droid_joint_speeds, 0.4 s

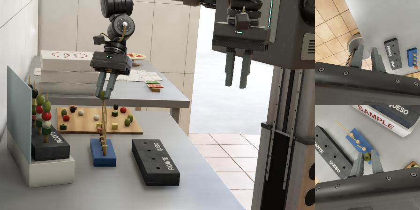R joints 95 41 -111 123 -48 -25 -56, 511 -169 168, 38 32 -87, 64 -77 0, 18. L joints 131 43 -127 129 -66 19 -154, 420 299 299, 0 0 -100, 57 -82 0, 20. Torso joints 841. Camera 1108 1099 490, -51 -83 -24, -86 51 7

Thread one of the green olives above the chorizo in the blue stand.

[-0.31, -0.01, -0.09, -0.18, 0.30, -0.17, -0.33, 0.86, 0.00, 0.00, 0.00, 0.01, 0.00, -0.01, 0.01, 0.82, 0.002]
